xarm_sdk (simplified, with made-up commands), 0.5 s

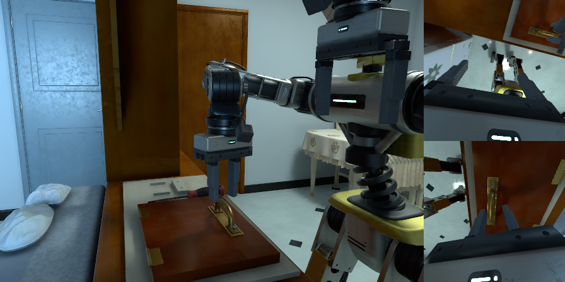R 427 38 94, 0 0 -100, 95 30 0, 36. L 310 234 270, 0 0 -100, 0 -100 0, 110. Base. Camera 619 563 298, -30 -94 -17, -95 30 0
right.set_servo_cartesian([427.5, 37.7, 93.6, 179.7, -0.1, 107.4])
right.set_gripper_position(277)
left.set_servo_cartesian([310.5, 233.8, 269.5, 179.9, 0.0, 0.1])
left.set_gripper_position(850)
base.move(0.0, 0.0, 0.0)

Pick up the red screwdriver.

right.set_servo_cartesian([440.1, -72.5, 79.9, 180.2, 0.0, 150.6])
left.set_servo_cartesian([310.5, 233.6, 269.6, 180.0, 0.0, 0.1])
base.move(-0.1, 0.0, 0.0)
